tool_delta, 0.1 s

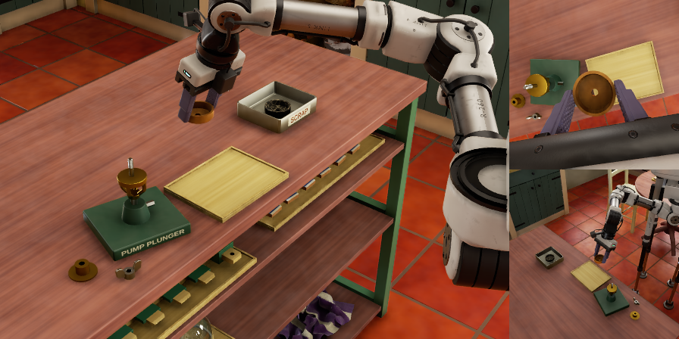R -93 643 1156, -26 93 25, 68 0 73, 55. Camera 851, 1 56 83, 100 -1 0

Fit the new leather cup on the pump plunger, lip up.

R510444506504501493498
